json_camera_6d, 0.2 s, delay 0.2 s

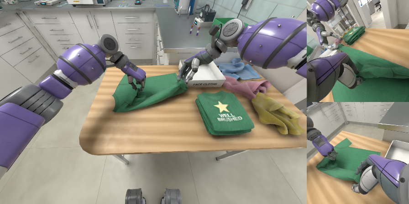R 138 -102 467, -43 89 17, -38 -35 85, 31, tips 15 23 124, 21 70 125, 4 70 126, -12 71 122. L -75 -64 522, 0 62 78, -99 -13 10, 0, tips 16 -38 123, 17 -54 124, 7 -45 63, -10 -43 56. Base. Head 0 52. Camera 1205, 0 -62 -78
{"right": {"position": [0.138, -0.102, 0.467], "rotation": [-0.819, -0.298, -0.490, -0.384, -0.350, 0.854], "gripper": 0.031, "thumb": [0.015, 0.023, 0.124], "index": [0.021, 0.070, 0.125], "middle": [0.004, 0.070, 0.126], "ring": [-0.012, 0.071, 0.122]}, "left": {"position": [-0.075, -0.064, 0.522], "rotation": [-0.163, 0.773, -0.613, -0.987, -0.128, 0.100], "gripper": 0.000, "thumb": [0.016, -0.038, 0.123], "index": [0.017, -0.054, 0.124], "middle": [0.007, -0.045, 0.063], "ring": [-0.010, -0.043, 0.056]}, "base": [0.000, 0.000, 0.000], "head": [-0.002, 0.902]}

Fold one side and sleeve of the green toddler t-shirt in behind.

{"right": {"position": [0.137, -0.092, 0.463], "rotation": [-0.799, -0.194, -0.569, -0.475, -0.378, 0.795], "gripper": 0.032, "thumb": [0.015, 0.023, 0.124], "index": [0.021, 0.070, 0.125], "middle": [0.005, 0.071, 0.125], "ring": [-0.012, 0.070, 0.122]}, "left": {"position": [-0.079, -0.073, 0.491], "rotation": [-0.127, 0.779, -0.614, -0.992, -0.101, 0.077], "gripper": 0.000, "thumb": [0.016, -0.044, 0.121], "index": [0.017, -0.049, 0.121], "middle": [0.007, -0.044, 0.063], "ring": [-0.011, -0.043, 0.056]}, "base": [0.000, 0.000, 0.000], "head": [-0.001, 0.902]}
